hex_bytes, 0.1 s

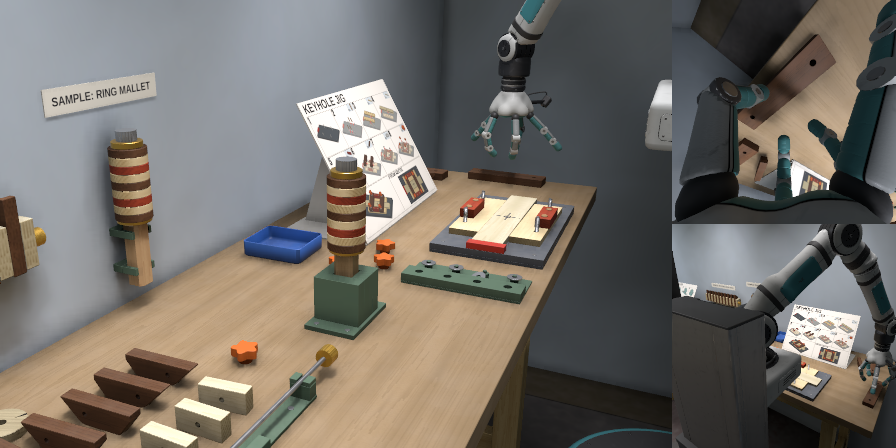R 434 385 1713, 0 100 -1, -60 0 -80, 66, tips 0 -41 147, 113 -36 129, 24 33 147, -24 33 147, -113 -36 129. Base. Camera 1309, 0 32 95, 100 1 0

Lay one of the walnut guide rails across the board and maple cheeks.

7FA7F58287FB8047A194D800800800800800800800800800800800800800800800800800800
